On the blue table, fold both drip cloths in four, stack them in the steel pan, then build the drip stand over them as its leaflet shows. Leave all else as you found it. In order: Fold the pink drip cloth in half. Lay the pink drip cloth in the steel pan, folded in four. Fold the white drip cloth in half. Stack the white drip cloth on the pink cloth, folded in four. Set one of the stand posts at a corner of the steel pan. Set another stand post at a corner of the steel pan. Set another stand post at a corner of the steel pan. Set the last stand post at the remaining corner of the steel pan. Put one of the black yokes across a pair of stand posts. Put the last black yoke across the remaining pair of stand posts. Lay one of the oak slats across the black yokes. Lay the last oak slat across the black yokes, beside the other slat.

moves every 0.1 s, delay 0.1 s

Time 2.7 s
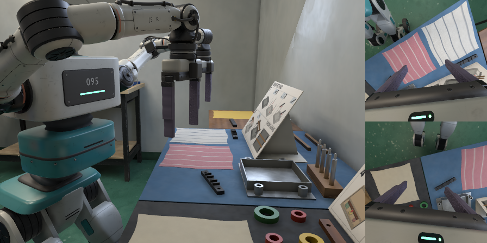C513 R500545424500600500544500590128e445489374 L521547540500600500544500590128e463490588

hold
R500497500 L500497500
R500490500e500491500 L500490500e500491500
R500482500e500482500 L500482500e500482500
R500479500e500478500 L500479500e500478500
R500481500e500480500 L500481500e500480500
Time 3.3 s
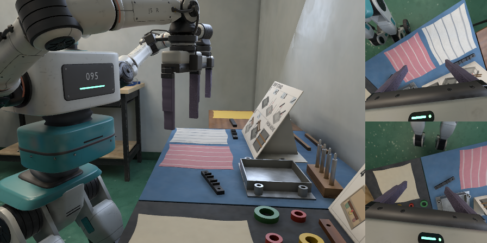C513 R500538424500600500544500590128e445482374 L521540540500600500544500590128e463483588

R500487500e500485499 L500487500e500485501
R500495500
hold
hold
hold
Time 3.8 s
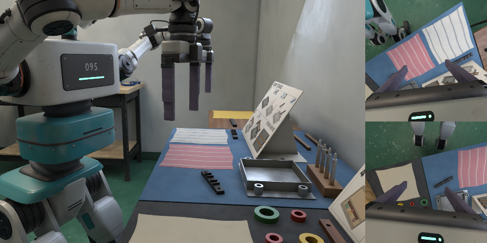C513 R501535424500600500544500590128e445478374 L521537540500600500544500590128e463479588

hold
B500500501
B498500506
B495500514
B491500524
L499499501 B488500533
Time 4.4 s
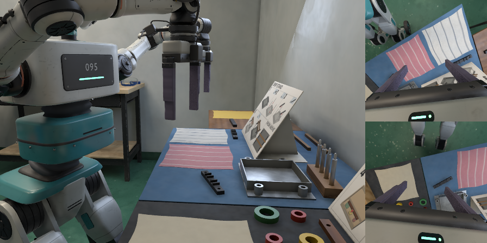C513 R501535427500600500541500591128e447478377 L517537544500600500541500591128e457479591

R500500501 B486499541
R500500501 L499500501 B484499548
B481499555
R500499501 B478499562
L499500501 B476499568
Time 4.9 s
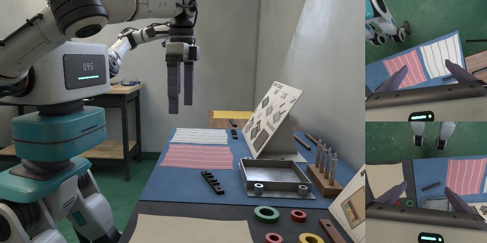C513 R499535449500600500524500597128e456478391 L494537567500600500524500597128e423480603

B475498572
B474498575
B474498577
B473498579
B472498580
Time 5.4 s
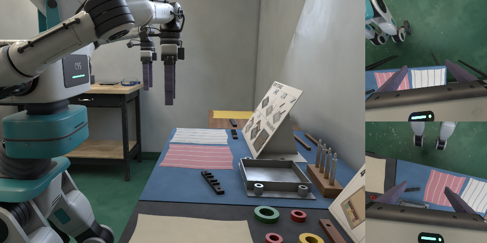C513 R488535483500600500496500600128e463478415 L449537594500600500496500600128e370480608

B472498579
B473498577
R500500500 B475498575
B476498571
B477498566
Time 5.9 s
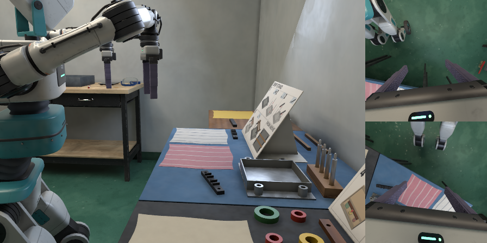C513 R466535512500600500466500594128e463478440 L397537607500600500466500594128e318480598

B479499561
B481499555
B484499547
R501500499 B487500539
L501500500 B490500531
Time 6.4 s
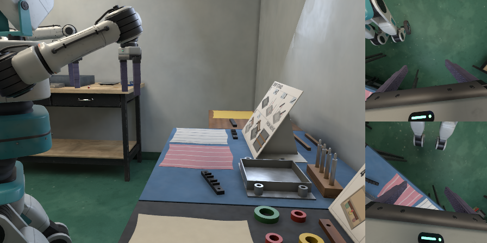C513 R446535528500600500447500585128e459478456 L358537607500600500447500585128e285480582

B492500523
L501500500 B495500514
R501500499 L502500499
L502500500 B506500500
R501501500 B516500499
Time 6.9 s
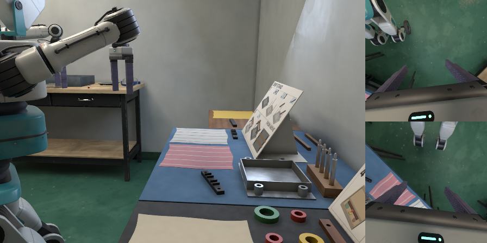C513 R440534532500600500442500582128e459478460 L348537605500600500442500582128e280479578

B527500500
B536500500
B545500500
B552500500
B558500500
